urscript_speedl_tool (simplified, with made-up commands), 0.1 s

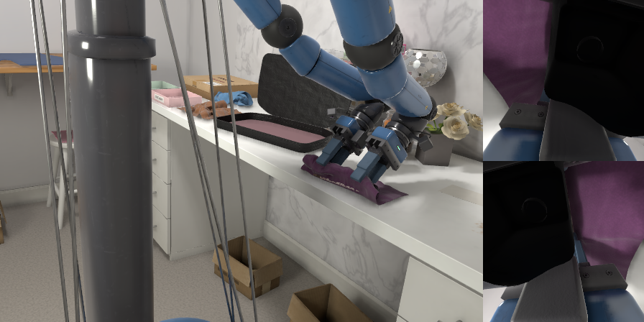R 293 344 912, -60 71 -37, 60 71 37, 28. L 231 344 1010, -60 71 -37, -60 -71 -37, 27. Base. Camera 1126, 2 32 95, 100 -6 0

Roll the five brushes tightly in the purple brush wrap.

right: speedl(in_tool([0.000, 0.000, 0.000, 0.00, 0.00, 0.00]), a=5)
right: rq_move(139)
left: speedl(in_tool([0.000, 0.000, 0.000, 0.00, 0.00, 0.00]), a=5)
left: rq_move(189)
set_base([0.000, 0.000, 0.00])
